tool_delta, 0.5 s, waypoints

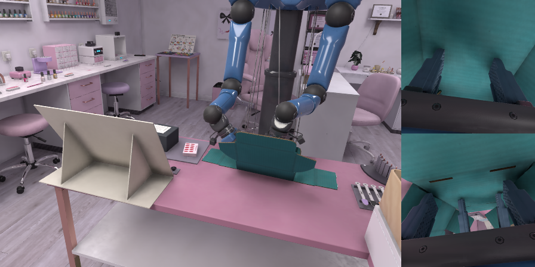R 207 518 998, 65 71 -25, 36 0 93, 94. L 288 529 984, -16 99 6, -36 0 -93, 65. Base. Camera 546, 1 39 92, 100 -4 0

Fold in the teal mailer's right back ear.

R505502467500500500501 L503499513500499500499 B500500500
